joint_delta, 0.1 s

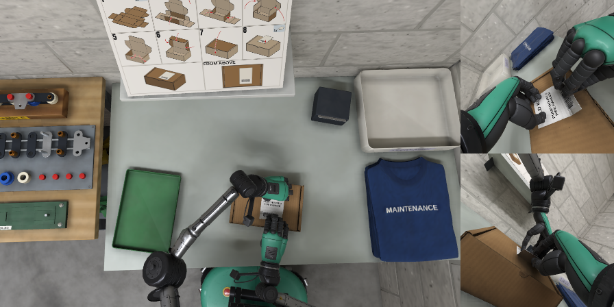R joints 21 16 -68 114 -62 -77 69, 449 33 106, 76 -10 -64, 65 5 76, 0, tips 16 42 123, 21 53 126, 4 54 125, -12 49 121, -28 51 109. L joints 60 27 -52 81 84 -74 -47, 527 25 95, 1 -5 -100, -8 100 -5, 30, tips 15 -24 124, 21 -69 126, 4 -70 125, -12 -70 121, -27 -72 109. Torso joints 272. Base. Camera 427 163 1211, 20 2 -98, 12 -99 0

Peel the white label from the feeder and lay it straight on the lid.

R501501502500502501500500t502510496i499493498m500498499r500500500l500501500 L494499500494501505492500t500500501i500501500m500499500r500500500l500500500 B500500500
